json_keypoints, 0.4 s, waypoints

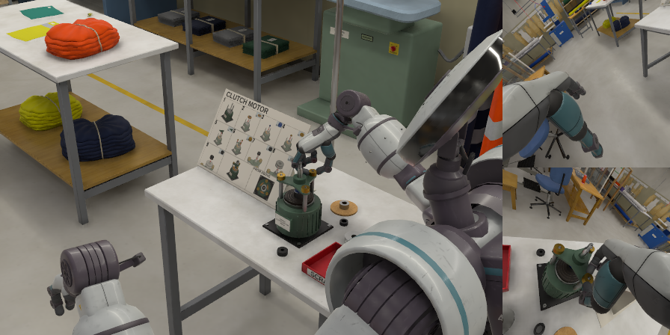R 792 -448 931, 0 0 -100, 66 75 -1, 8, tips 24 38 133, 26 78 135, 9 55 79. L 635 436 1001, 0 0 -100, -100 0 0, 119, tips 21 13 152, 30 -130 154, 6 -130 154. Base. Camera -319 856 1924, 63 -60 -49, -69 -73 0
{"right": {"points": [792.9, -447.3, 1050.9, 783.1, -458.6, 931.0, 801.8, -437.3, 930.8], "thumb": [23.6, 38.1, 132.9], "index": [26.4, 78.2, 135.1], "middle": [8.6, 55.5, 78.6]}, "left": {"points": [634.9, 435.8, 1121.1, 565.3, 435.8, 1001.2, 704.3, 435.8, 1001.1], "thumb": [21.4, 13.5, 151.9], "index": [29.9, -129.6, 153.6], "middle": [5.8, -130.1, 154.5]}, "base": [0.0, 0.0, 0.000]}

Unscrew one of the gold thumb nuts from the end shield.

{"right": {"points": [791.5, -447.4, 1053.7, 777.9, -456.4, 933.8, 803.8, -439.2, 933.6], "thumb": [24.4, 35.9, 133.0], "index": [26.3, 80.0, 135.3], "middle": [8.6, 54.7, 79.1]}, "left": {"points": [634.9, 436.0, 1121.0, 565.3, 436.0, 1001.0, 704.3, 436.0, 1000.9]}}
